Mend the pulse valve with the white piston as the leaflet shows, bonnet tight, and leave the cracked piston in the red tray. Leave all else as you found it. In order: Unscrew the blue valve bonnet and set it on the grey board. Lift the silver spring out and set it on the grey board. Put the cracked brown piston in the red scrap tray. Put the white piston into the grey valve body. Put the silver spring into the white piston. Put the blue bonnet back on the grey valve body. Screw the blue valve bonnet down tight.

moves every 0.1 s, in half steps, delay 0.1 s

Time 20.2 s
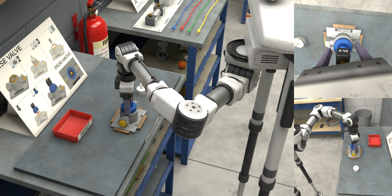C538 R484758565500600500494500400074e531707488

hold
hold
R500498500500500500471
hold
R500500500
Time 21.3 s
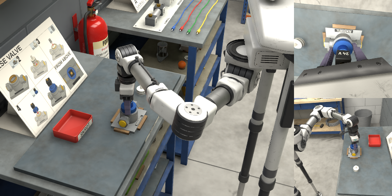C538 R484759565500600500494500400057e531707488

R500500500500410500500
R500500500500392500500e506476499
R500500500500390500500
R500500500500390500500e505472503
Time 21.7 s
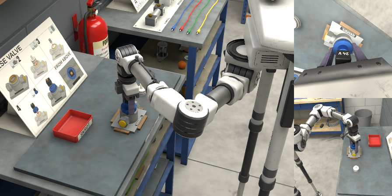C538 R484759565500600500554500416057e532703488

R500500500500392500500
R500500502500392500500e505470503
R500500502500392500500
R500500502500392500500e505468507
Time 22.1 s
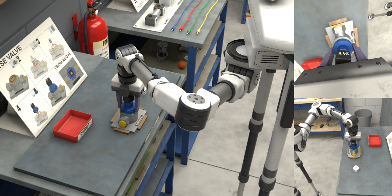C538 R484759565500600500598500482057e533697488

R498500502500392500500
R498500502500392500500e505468507
R498500502500392500500
R498500502500392500500e500500500
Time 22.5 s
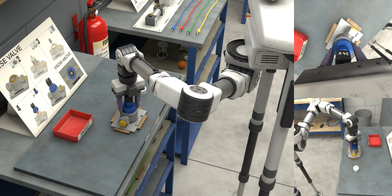C538 R484759565500600500580500560057e534690490

R498500502500392500500
R498500502500392500500e498504500
R498500502500392500500e499508496
R496500501500392500500
